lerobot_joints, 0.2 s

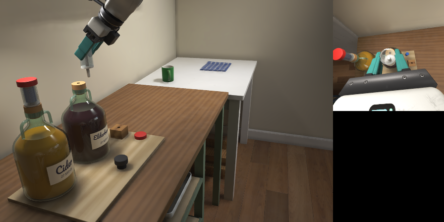R joints -48 85 92 110 -46 -66 116, 904 -70 358, 70 -9 -71, -12 -99 0, 37. Torso joints 565. Base. Camera 522 696 506, 17 -91 -38, -98 -17 -3
{"j1.pos": -47.6, "j2.pos": 85.2, "j3.pos": 92.0, "j4.pos": 110.0, "j5.pos": -45.6, "j6.pos": -66.1, "j7.pos": 115.9, "grip.pos": 39, "t1.pos": 565.0, "forward.pos": 0.0, "left.pos": 0.0, "turn_left.pos": 0.0}

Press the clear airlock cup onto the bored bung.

{"j1.pos": -47.6, "j2.pos": 85.3, "j3.pos": 92.1, "j4.pos": 110.1, "j5.pos": -45.5, "j6.pos": -66.0, "j7.pos": 115.7, "grip.pos": 24, "t1.pos": 564.8, "forward.pos": 0.0, "left.pos": 0.0, "turn_left.pos": 0.0}
